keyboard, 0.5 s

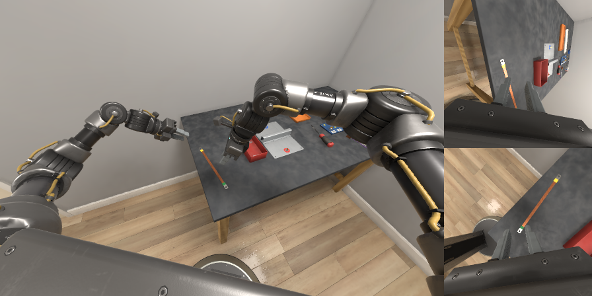R 8 442 355, -37 93 5, 20 3 98, 30. L -184 487 525, 67 68 32, 72 -69 -5, 30. Base. Camera 635, 0 74 68, 100 0 0

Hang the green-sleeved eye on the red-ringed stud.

R> a3 f37 s11 k8 e16 l6 L> d20 f20 w13 k9 q5 j7
